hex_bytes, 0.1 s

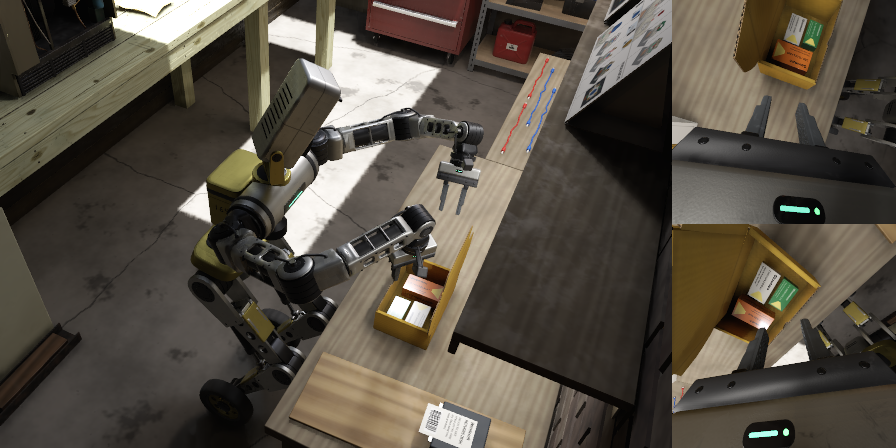R 233 1153 1027, 1 99 16, -93 7 -37, 46. L 374 1146 1261, -16 84 -52, -95 1 32, 35. Base. Camera 1347, 4 70 72, 100 -5 0

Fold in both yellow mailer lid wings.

8DB83076483F7C0997A1282F77E7FC7B47C185FAD9800800800
